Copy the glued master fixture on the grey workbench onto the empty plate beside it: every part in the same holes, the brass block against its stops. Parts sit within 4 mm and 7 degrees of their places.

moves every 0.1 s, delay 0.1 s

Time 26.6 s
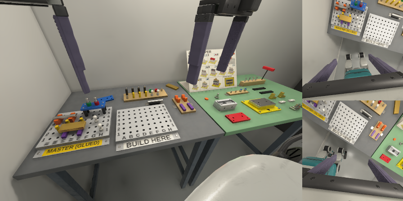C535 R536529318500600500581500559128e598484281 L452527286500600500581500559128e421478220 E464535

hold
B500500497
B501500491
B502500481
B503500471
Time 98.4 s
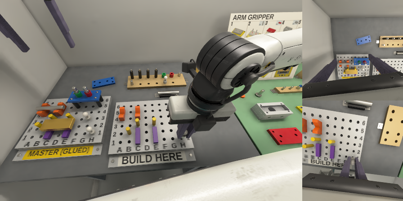C552 R525589283500600500600500507017e597524303 L415544340500600500598500521128e404493267 E488551

hold
R500501500
R500503500
R500504500
R500505500
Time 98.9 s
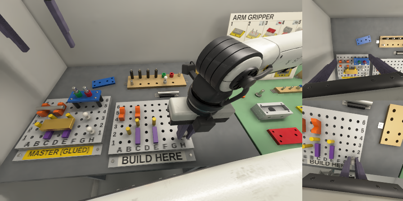C552 R525590283500600500600500507017e597525303 L415544340500600500598500521128e404493267 E488551

R500505500
R500504500
R500504500
R500505500
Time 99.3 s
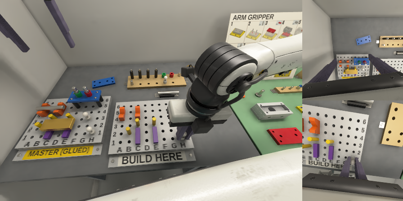C552 R525592283500600500600500507017e597526304 L415544340500600500598500521128e404493267 E488551

hold
R500501500
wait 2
R500501500500500500510
R500501500500500500508
hold
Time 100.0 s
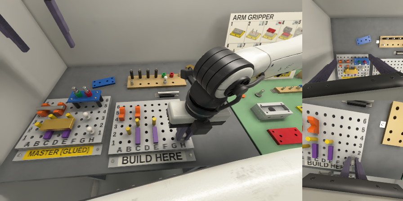C552 R525593283500600500600500507017e597527304 L415544340500600500598500521128e404493267 E488551

hold
hold
hold
R500496500500500500504
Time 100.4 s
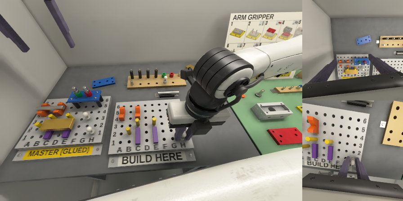C552 R525594283500600500600500507025e597527304 L415544340500600500598500521128e404493267 E488551

R500491500
R500482501
R500473500
R499468505e499482497
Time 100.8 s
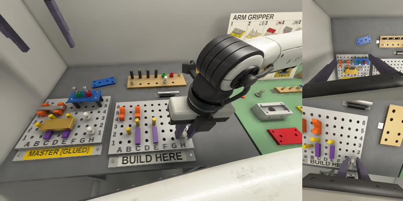C552 R525588283500600500600500507029e597525303 L415544340500600500598500521128e404493267 E488551

R498468515e500483496
R497472528e500489497
R495479540e498496500
R494486548e495500503
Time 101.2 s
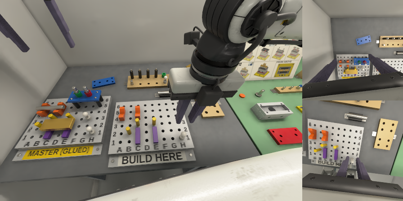C552 R524574292499600500600501507029e598518302 L415544340500600500598500521128e404493267 E488551

R494491551e491501505
R495495552e489501506
R494498553
R494500553
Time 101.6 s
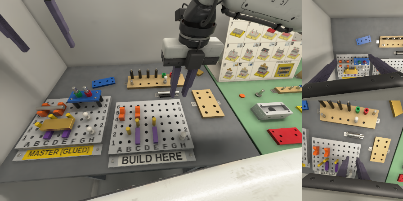C552 R521571315500600499600500507029e595519304 L415544340500600500598500521128e404493267 E488551

R494503553
R494506553
R494509552
R494511548
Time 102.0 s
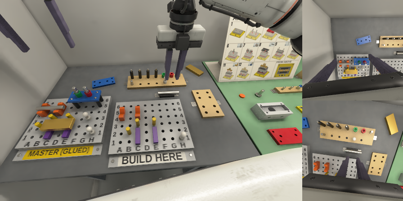C552 R519572338500600499600500507029e587520308 L415544340500600500598500521128e404493267 E488551

R494514542
R496517532
R497520520
R498518511
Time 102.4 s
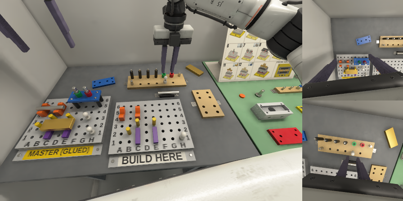C552 R517578354500600499600500507029e578523311 L415544340500600500598500521128e404493267 E488551

R499512505
R500507501
R500503500
hold
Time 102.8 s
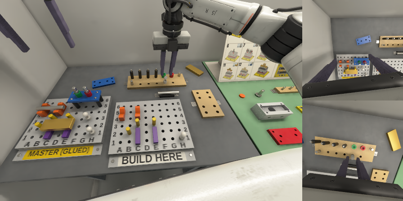C552 R516583356500600500600500507029e577526312 L415544340500600500598500521128e404493267 E488551

hold
R500507500
R500515500
R500522500
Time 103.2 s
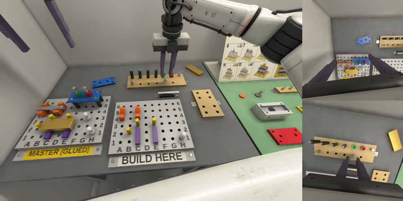C552 R516585356500600500600500507029e577526312 L415544340500600500598500521128e404493267 E488551

R500525500e502507500
R500520500
R500512500
R500506500
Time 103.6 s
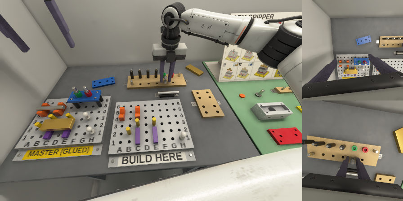C552 R516594356500600500600500507029e578529312 L415544340500600500598500521128e404493267 E488551

hold
hold
R500500500500500500471
hold
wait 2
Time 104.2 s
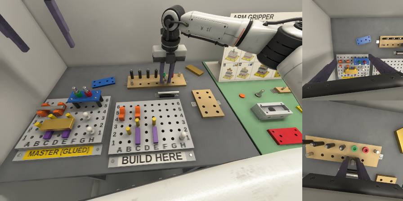C552 R516595356500600500600500507029e578530312 L415544340500600500598500521128e404493267 E488551

hold
hold
R500498500
R500493500
R500486499
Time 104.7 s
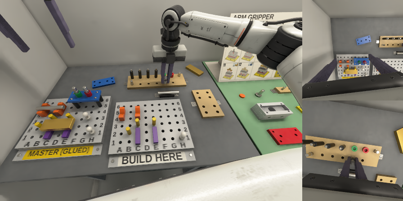C552 R516595356500600500600500507017e578530312 L415544340500600500598500521128e404493267 E488551

R500474496
R500464490
R500462476
R500468462
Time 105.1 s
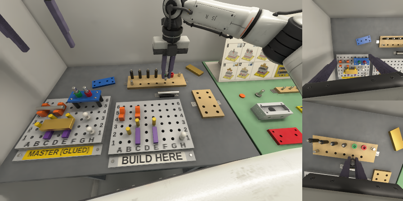C552 R516584353499600500600501507017e579525311 L415544340500600500598500521128e404493267 E488551

R500479453
R500489447
R500497445
R500503444
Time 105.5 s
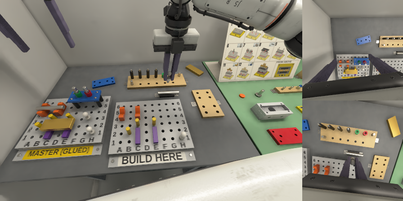C552 R516574334500600501600500507017e586521308 L415544340500600500598500521128e404493267 E488551

R500509445e511499495
R500515447
R500519453
R499521461
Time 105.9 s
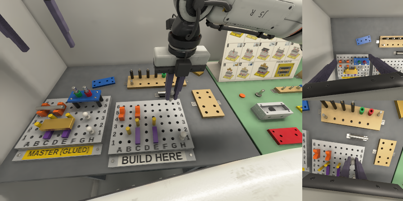C552 R516577310500600501600500507017e591521306 L415544340500600500598500521128e404493267 E488551

R499522473
R500522484
R500517493
R500510498
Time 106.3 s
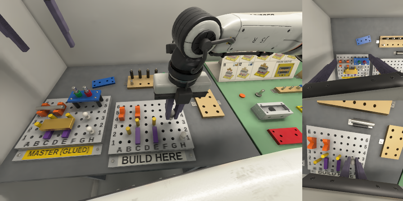C552 R516587298500600500600500507017e591525307 L415544340500600500598500521128e404493267 E488551

R500505500
hold
hold
hold
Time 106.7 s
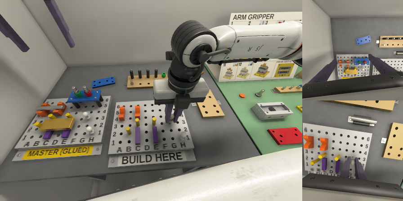C552 R516589298500600500600500507017e591526307 L415544340500600500598500521128e404493267 E488551

R500501500
R500503500
R500504500
R500504500
R500504500
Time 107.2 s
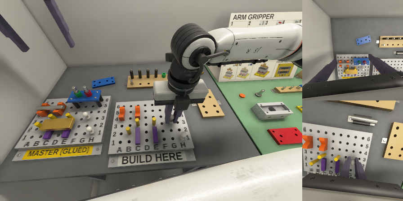C552 R516591298500600500600500507017e591527307 L415544340500600500598500521128e404493267 E488551

R500505500
R500505500
R500504500
R500503500
